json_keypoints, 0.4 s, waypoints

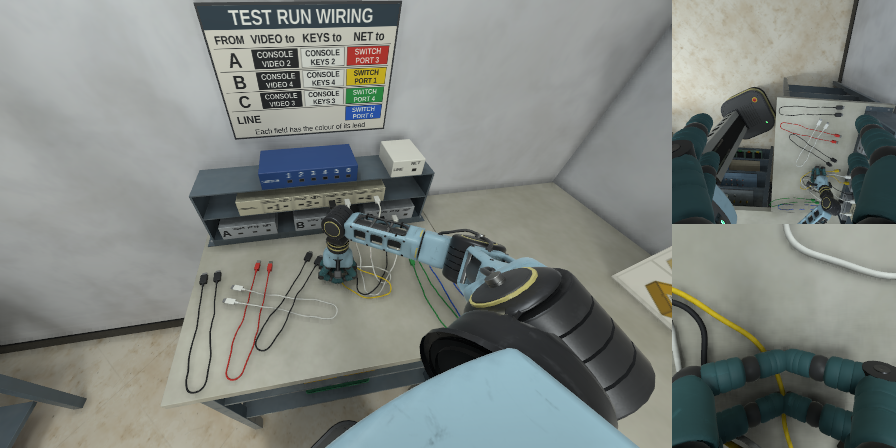R 437 -309 -5, -10 8 -99, 62 79 0, 0, tips 19 -4 110, 19 6 111, -19 5 109, -19 -6 109. L 500 277 574, 0 0 -100, 91 -43 0, 112, tips 19 66 131, 19 -66 131, -19 -66 131, -19 66 131. Base. Head -38 45. Camera 117 -50 647, 56 -44 -71, -62 -79 0
{"right": {"points": [449.3, -318.1, 114.4, 431.0, -316.4, -4.6, 443.4, -300.7, -4.6], "thumb": [18.6, -3.9, 110.0], "index": [18.6, 5.5, 110.9], "middle": [-18.6, 4.9, 109.2], "ring": [-18.6, -5.9, 109.2]}, "left": {"points": [499.9, 277.9, 694.0, 559.5, 249.5, 574.1, 440.3, 305.5, 573.9], "thumb": [18.6, 66.1, 131.1], "index": [18.6, -66.1, 131.0], "middle": [-18.6, -66.1, 131.0], "ring": [-18.6, 66.1, 131.0]}, "base": [0.0, 0.0, 0.000], "head": [-0.664, 0.785]}

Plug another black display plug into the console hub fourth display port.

{"right": {"points": [427.3, -295.8, 109.1, 407.3, -292.8, -9.6, 419.6, -277.0, -9.6], "thumb": [18.6, 7.4, 100.1], "index": [18.6, -11.9, 95.1], "middle": [-18.6, -10.1, 96.0], "ring": [-18.6, 9.7, 96.0]}, "left": {"points": [500.4, 277.6, 693.9, 559.9, 249.1, 574.0, 440.7, 305.1, 573.9]}, "base": [-0.1, 0.0, 0.000]}
